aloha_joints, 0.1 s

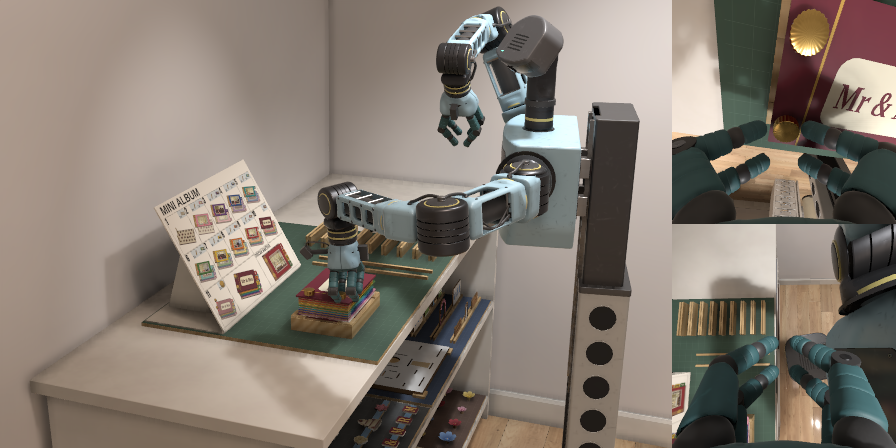R joints 158 18 -103 114 -26 109 90, 223 -100 1178, -7 -47 -88, -99 15 0, 11, tips 19 -13 130, 19 14 131, -19 14 131, -19 -14 131. L joints 89 67 -94 113 -88 89 -42, 415 277 903, -9 -1 -100, 3 -100 0, 29, tips 19 22 109, 19 -22 110, -19 -21 109, -19 22 109. Torso joints 665. Base. Camera 57 2023 1669, 20 -93 -32, -98 -21 0
[1.557, 1.167, -1.649, 1.973, -1.541, 1.551, -0.734, 0.26, 0.019, 0.022, 0.109, 0.019, -0.022, 0.110, -0.019, -0.021, 0.109, -0.019, 0.022, 0.109, 2.752, 0.319, -1.796, 1.985, -0.459, 1.896, 1.570, 0.10, 0.019, -0.013, 0.130, 0.019, 0.014, 0.131, -0.019, 0.014, 0.131, -0.019, -0.014, 0.131, 0.665, 0.000, 0.000, 0.000]

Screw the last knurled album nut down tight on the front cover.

[1.536, 1.173, -1.624, 1.977, -1.523, 1.504, -0.102, 0.26, 0.019, 0.022, 0.109, 0.019, -0.022, 0.109, -0.019, -0.021, 0.108, -0.019, 0.022, 0.108, 2.752, 0.319, -1.795, 1.985, -0.459, 1.896, 1.570, 0.10, 0.019, -0.013, 0.130, 0.019, 0.014, 0.131, -0.019, 0.013, 0.131, -0.019, -0.013, 0.131, 0.665, 0.000, 0.000, 0.000]
